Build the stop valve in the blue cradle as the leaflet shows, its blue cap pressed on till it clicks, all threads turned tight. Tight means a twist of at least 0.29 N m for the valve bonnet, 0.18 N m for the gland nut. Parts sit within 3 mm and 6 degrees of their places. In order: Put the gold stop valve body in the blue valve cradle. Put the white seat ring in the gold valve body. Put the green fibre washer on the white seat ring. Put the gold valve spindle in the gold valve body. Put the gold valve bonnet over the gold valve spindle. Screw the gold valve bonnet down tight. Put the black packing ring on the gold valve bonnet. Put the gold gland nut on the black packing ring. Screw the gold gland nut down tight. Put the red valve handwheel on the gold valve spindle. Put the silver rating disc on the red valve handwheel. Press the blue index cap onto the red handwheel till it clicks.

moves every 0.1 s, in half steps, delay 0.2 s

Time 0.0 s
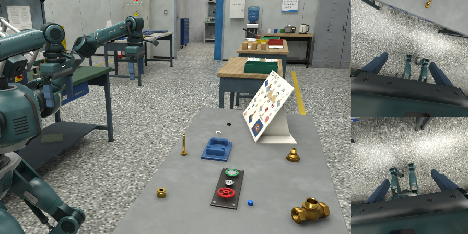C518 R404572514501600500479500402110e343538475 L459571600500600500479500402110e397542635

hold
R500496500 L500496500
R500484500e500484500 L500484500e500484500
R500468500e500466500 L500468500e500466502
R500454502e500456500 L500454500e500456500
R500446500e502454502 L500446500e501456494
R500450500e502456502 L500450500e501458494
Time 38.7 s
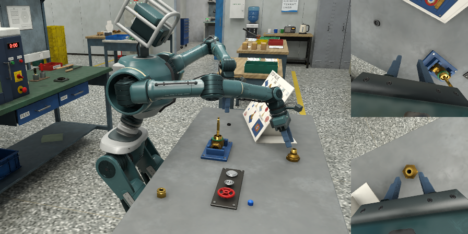C518 R618633562536591481455499411048e532568541 L560620630500600499508499400042e549549701

L526548586500528500500
L529548585500528498500
L527552582500526498500
L524548572500524500500
L518544559500518500500
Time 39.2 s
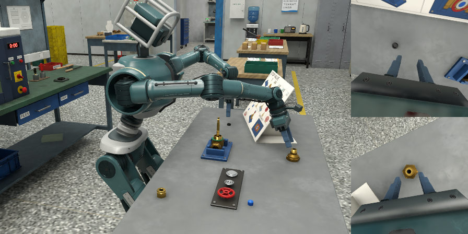C518 R618633562537591481455499411048e532568540 L568633654500600500483500402042e537563719

L511536536500510500500
L504526515
R500500500 L502514502
hold
L500500500
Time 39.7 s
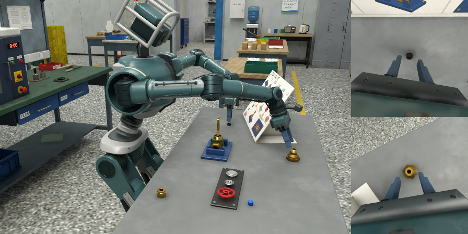C518 R618633562536591481455499411048e532568540 L571643665500600500472500404042e530569725

hold
R502502500
R506514497
R511528493
R513534492500498500500
R513532494
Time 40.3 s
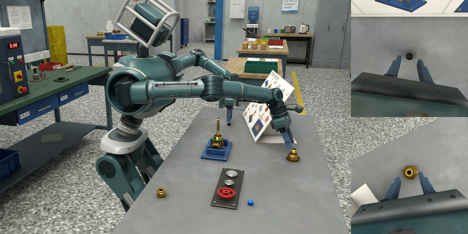C518 R618634562536591481455499411048e532569541 L572643665500600500472500404042e530569725

R511524495
R506516497
R502508498
hold
hold
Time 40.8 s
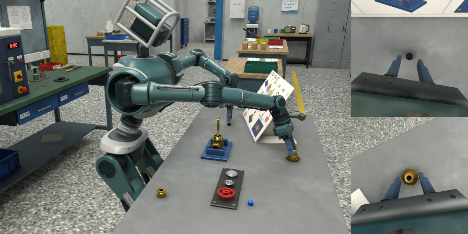C518 R621642560536591482456499410048e533576545 L572643665500600500472500404042e530569725

R500500500500500500472
hold
hold
hold
hold
hold
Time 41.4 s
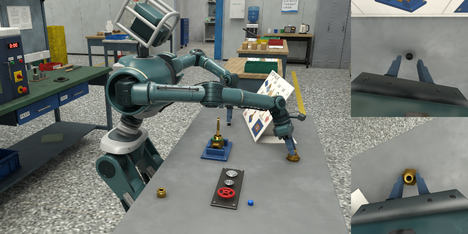C518 R621642560537591482456499410028e533576545 L572643664500600500472500404042e530569725

hold
R500500500500500500493
R500500500500500500504
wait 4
R498480502
R494460503500498500500
R473440506500492498500
R447436515500486500500
R427434518500482500500e475414430
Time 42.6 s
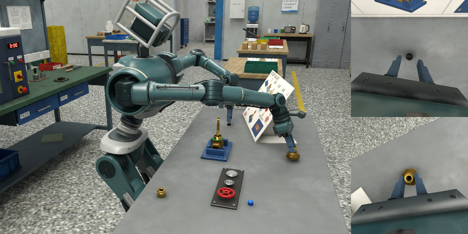C518 R621638561537591482456499410026e532573543 L572644664500600500472500404042e530569725

R418438523502480502500e468418437
R412442524502480502500
R412444526500480502500
R410444526500480500500
R410444526500480500500
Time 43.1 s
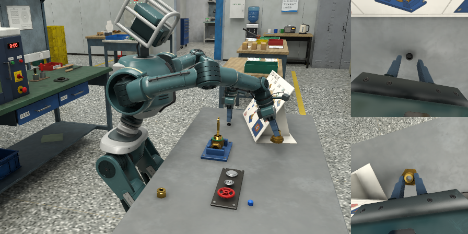C518 R602622566539591489472500404026e525552526 L572643664500600500472500404042e530569725

R410444526500480502500
R410446526500480502500
R409448528500480500500
R407450528500480500500e460458480
R405454527500480502500e460462482
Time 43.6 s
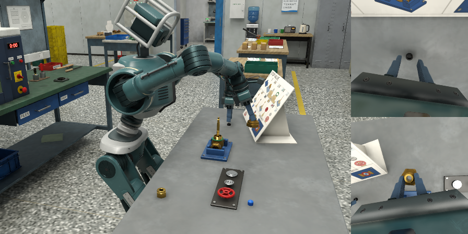C518 R580608573541591495489500401026e515539515 L572643664500600500472500404042e530569725

R405462529502482502500e464468485
R412480526502484500500
R422498522500486500500
R449514515500490500500
R479520509
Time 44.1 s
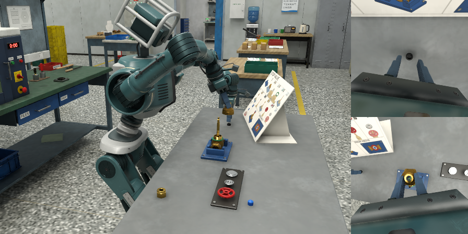C518 R552597581541591503508500400026e505530511 L572643664500600500472500404042e530569725

R494516503
hold
hold
hold
hold
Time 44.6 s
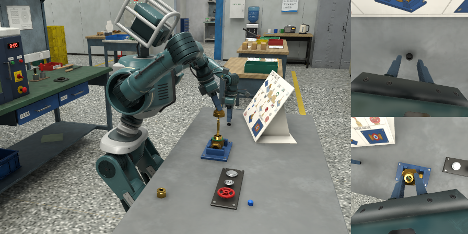C518 R545601583541591505512500401026e505530511 L572643664500600500472500404042e530569725

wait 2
R500500500
R498504498
R498508498
R498510498
R500510500
R500510500
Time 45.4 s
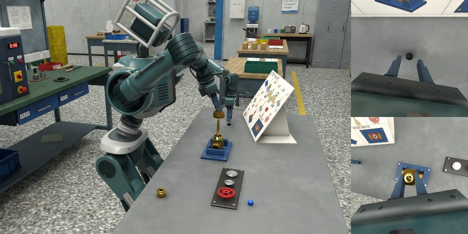C518 R545602583541591505512500401026e505530510 L572643664500600500472500404042e530569725

R500510500
R498510500
R500510500
R500510500
R500510500
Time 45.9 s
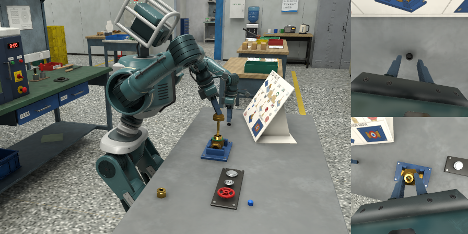C518 R545605583541591505512500401026e506531511 L572643664500600500472500404042e530569725

R498510500
R498510500e501498506
R500510500
R500508502
R500510500
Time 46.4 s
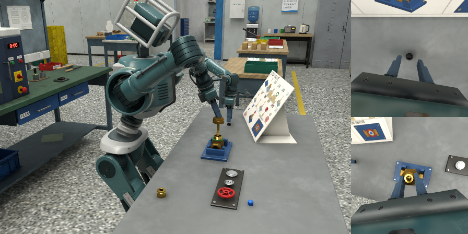C518 R545608582541591505512500401026e508532511 L572643664500600500472500404042e530569725

R500510500
R498510500
R498510500
R500510500
R500510500
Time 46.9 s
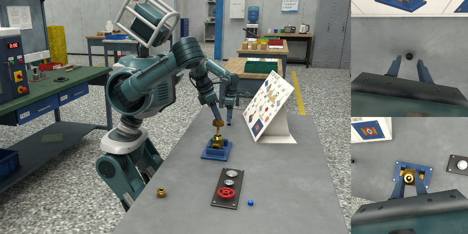C518 R545611583541591505512500401026e509533512 L572643664500600500472500404042e530569725

R500510500
R500510500
R500510500
R500510500
R500510500
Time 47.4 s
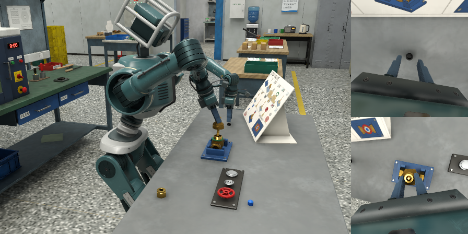C518 R545615583541591505512500401026e510535512 L572643664500600500472500404042e530569725

R500510500
R498510502
R498510502
R500510500
R500510498
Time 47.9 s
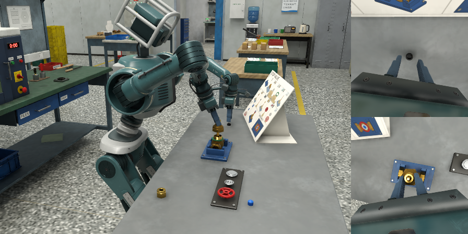C518 R545618583541591505512500401026e512536513 L572643664500600500472500404042e530569725

R500510500
R500510500
R500510500
R498510500
R498508500
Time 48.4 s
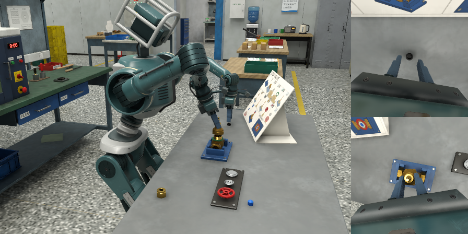C518 R545621583541591505512500401026e513538513 L572643664500600500472500404042e530569725

R500508500e501496506
R500510500e503500506
R500510500
R500510500
R500510500
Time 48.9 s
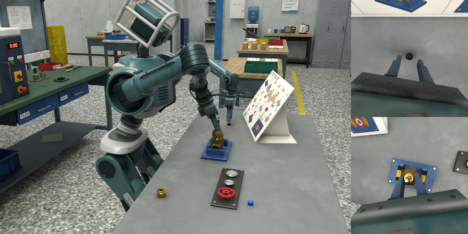C518 R545624583541591505512500401026e514539514 L572643665500600500472500404042e530569725

hold
R500498500
hold
hold
hold
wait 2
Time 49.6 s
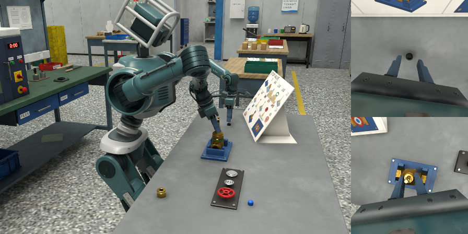C518 R545625583541591505512500401026e515540515 L572643664500600500472500404042e530569725

R500500500500500500513
hold
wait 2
R498500498499500504500
R500502498496500516500
R502502500494500529500
